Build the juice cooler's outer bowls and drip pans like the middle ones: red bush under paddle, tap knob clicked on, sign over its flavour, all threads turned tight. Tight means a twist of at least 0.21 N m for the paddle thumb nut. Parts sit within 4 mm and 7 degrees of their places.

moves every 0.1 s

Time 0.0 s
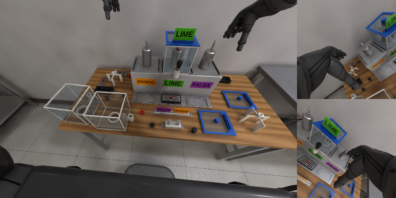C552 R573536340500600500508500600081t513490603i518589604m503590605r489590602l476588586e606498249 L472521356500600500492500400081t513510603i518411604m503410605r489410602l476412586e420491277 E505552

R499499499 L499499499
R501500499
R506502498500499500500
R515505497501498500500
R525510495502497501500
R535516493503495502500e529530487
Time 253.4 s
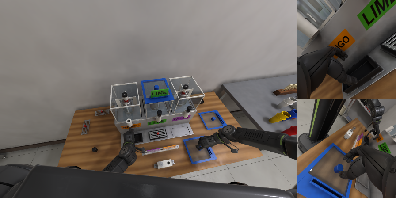C552 R589679289500600500401500483036t512515604i520563606m505563605r492534556l482533550e622573257 L474676305496597524515525404065t513500604i521422605m505422605r492465553l481466548e429622217 E505552

Lr500500502
hold
Lr500500501l501500501
R499500499 Lr500501501
R500503500
R500508500 Ll500501500
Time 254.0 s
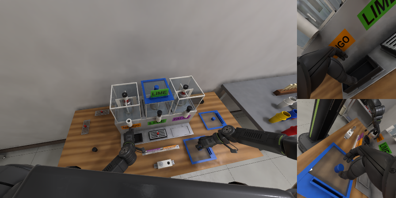C552 R589680289500600500401500483036t512515604i520563606m505563605r492534556l482533550e622574257 L474676305496597524515525404065t513500604i520422605m505422605r492466556l482466550e429622217 E505552

R500514500
R500519499t500503500i500496500m500497500e493517502 Ll500501500
R499517499t500505500i500494500m500495500e493516502
R499512499t500505500i500494500m500495500e495511500
Rt500505500i500494500m500495500e498505499
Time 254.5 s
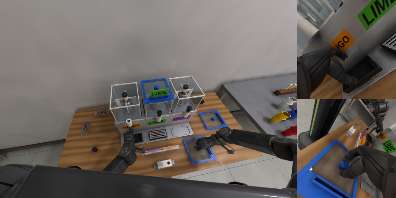C552 R589686289500600500401500483025t512520604i520557606m505559605r492534556l482533550e619580258 L474676305496597524515525404065t513500604i520422605m505422605r492467556l482467550e429622217 E505552

Rt500504500i500494500m500495500
Rt500504500i500493500m500495500
Rt501500500i500497499m500499500
Rt501507499i499496499m500498499r500500499
Rt501513497i499495498m500496498r500500497l500501498
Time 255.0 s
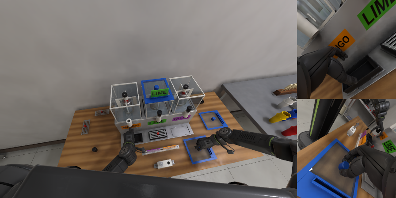C552 R589686289500600500401500483021t513521605i520554606m505555605r492534555l482533550e619580258 L474676305496597524515525404065t513500604i520422605m505422605r492467556l482467550e429622217 E505552

Rt501516495i499493497m500494497l501500498
Rl501500498
Rt501515496i498491498m500493498r500500498l501501498
R499499499i498491498r500500498l500500498
Rr500500498l500500498
hold
R499495499r500500498l500501498
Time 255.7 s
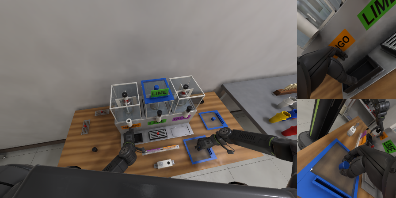C552 R589686289500600500401500483019t512522604i520553606m505555605r492534550l482533545e619580258 L474676305496597524515525404065t513500604i520422605m505422605r492467556l482467550e429622217 E505552

R499489499
R499479500500502500500
R499469500500504500500r500501498l500501499
R498457502500508500500
R498448502500510500500
